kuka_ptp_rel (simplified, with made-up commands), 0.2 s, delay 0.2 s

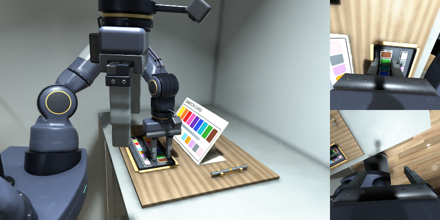R joints -36 -2 -14 97 -19 93 23, 340 -200 287, 0 0 -100, 0 -100 0, 110. L joints 28 35 49 117 -54 61 -16, 390 163 33, 0 1 -100, -94 -34 0, 35. Torso joints 430. Base. Camera 385 -518 406, 2 95 -31, 100 -1 4

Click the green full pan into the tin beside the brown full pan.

L: PTP_REL {A1 0.26, A2 -0.51, A3 0.35, A4 0.00, A5 0.51, A6 0.24, A7 -0.42}
L: GRIP(44.0)
